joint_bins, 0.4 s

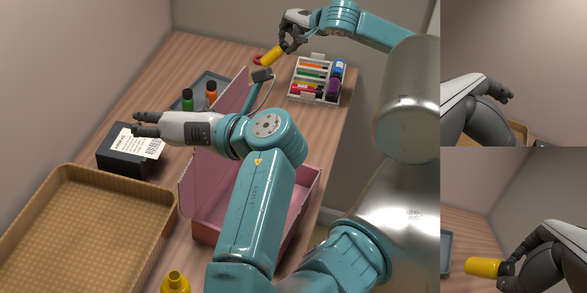R joints 96 43 -53 106 36 -91 64, 698 -247 158, 32 3 -95, 91 -30 30, 12, tips 15 26 124, 15 61 126, 7 45 62. L joints 46 116 32 139 88 -79 138, 467 295 371, 76 -39 -53, -49 -87 -6, 96, tips 15 12 123, 21 -106 124, 4 -106 125. Torso joints 83. Base. Camera -76 707 960, 52 -49 -69, -68 -74 1

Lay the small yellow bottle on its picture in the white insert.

113 149 137 143 130 113 178 0 128 128 128 128 128 128 128 128 128 128 128 128 127 129 128 127 255 128 128 128 128 128 128 128 128 128 127 128 128 128
